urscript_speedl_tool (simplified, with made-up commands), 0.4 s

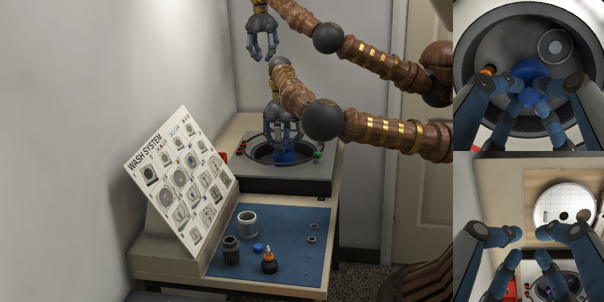R 106 511 1982, 0 100 0, 48 0 -88, 33, tips 0 -26 179, 27 0 179, 0 26 179, -27 0 179. L 133 726 1541, 0 100 0, 93 0 -36, 25, tips 0 22 179, 21 0 178, 0 -23 179, -24 0 179. Camera 1679, -4 43 90, 100 10 0

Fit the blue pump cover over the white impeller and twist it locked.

right: speedl(in_tool([0.000, 0.000, 0.000, 0.00, 0.00, 0.00]), a=5)
right: rq_move(212)
right: set_thumb([0.000, 0.000, 0.000])
right: set_index([0.000, 0.000, 0.000])
right: set_middle([0.000, 0.000, 0.000])
right: set_ring([0.000, 0.000, 0.000])
left: speedl(in_tool([-0.001, 0.000, 0.018, 0.00, 0.00, 0.00]), a=5)
left: rq_move(242)
left: set_thumb([0.000, -0.003, -0.001])
left: set_index([-0.002, 0.001, -0.001])
left: set_middle([0.000, 0.001, -0.002])
left: set_ring([0.002, 0.000, -0.002])
